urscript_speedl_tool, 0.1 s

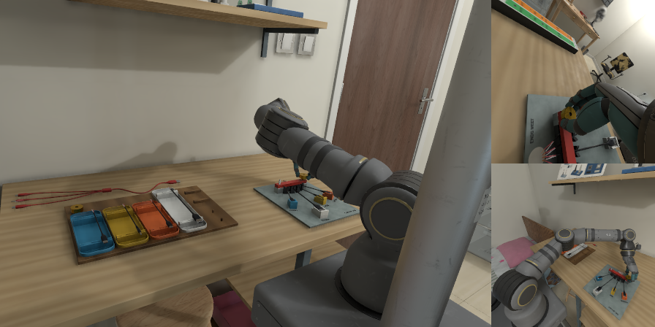R 213 357 951, 0 100 1, 98 1 -19, 19, tips 12 23 104, 20 55 106, 6 56 106. Base. Camera 409, 3 33 94, 100 -9 0

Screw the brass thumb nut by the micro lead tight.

speedl(in_tool([-0.003, 0.003, -0.003, -0.01, -0.04, 0.76]), a=5)
rq_move(241)
set_thumb([0.000, 0.000, 0.000])
set_index([0.000, 0.000, 0.000])
set_middle([0.000, 0.000, 0.000])
set_base([0.000, 0.000, 0.00])
